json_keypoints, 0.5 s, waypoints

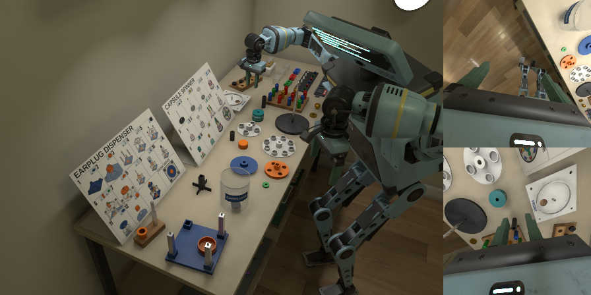R 345 -518 164, 0 0 -100, 66 -75 0, 34. L 398 291 355, 0 -1 -100, 0 -100 1, 110. Base. Camera 858 973 1048, -18 -75 -63, -97 23 1
{"right": {"points": [345.8, -517.8, 284.1, 327.4, -498.0, 164.1, 363.3, -538.4, 164.1]}, "left": {"points": [397.8, 292.0, 475.2, 397.8, 226.1, 355.8, 397.7, 356.1, 354.7]}, "base": [0.0, 0.0, 0.000]}

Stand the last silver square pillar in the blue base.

{"right": {"points": [267.2, -694.3, 286.6, 250.4, -672.8, 166.7, 282.7, -716.2, 166.5]}, "left": {"points": [397.7, 291.9, 475.8, 397.9, 226.1, 356.3, 397.7, 356.1, 355.4]}, "base": [0.0, 0.1, 0.000]}
